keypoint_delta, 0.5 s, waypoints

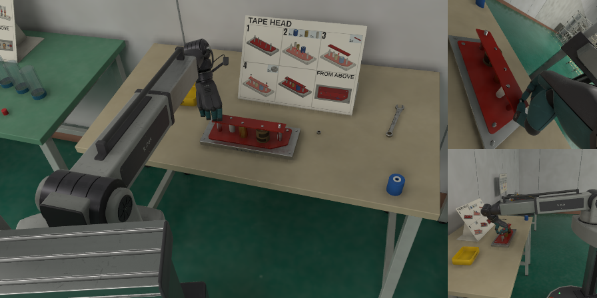R -118 976 1109, 1 100 5, 24 5 -97, 0, tips 18 36 104, 19 57 103, 6 35 83, -8 30 76, -17 31 67. Base. Camera 1058, -7 71 70, 100 10 0

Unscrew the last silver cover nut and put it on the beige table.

R504501504481501470511499499t500507496i501492496m500498493r500498493l501500495 B500500500
